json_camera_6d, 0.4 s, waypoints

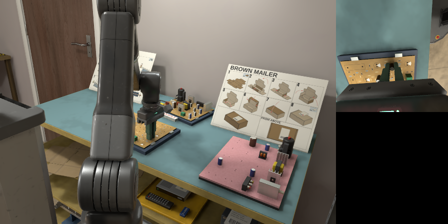R -69 95 1078, -3 91 40, -59 31 -75, 11. Base. Camera 568, 3 -91 -41
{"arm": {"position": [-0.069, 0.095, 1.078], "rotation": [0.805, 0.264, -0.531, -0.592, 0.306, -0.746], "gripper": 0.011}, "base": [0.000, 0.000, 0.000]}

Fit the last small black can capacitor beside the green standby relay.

{"arm": {"position": [-0.067, 0.093, 1.077], "rotation": [0.803, 0.265, -0.533, -0.594, 0.304, -0.744], "gripper": 0.023}, "base": [0.000, 0.000, 0.000]}
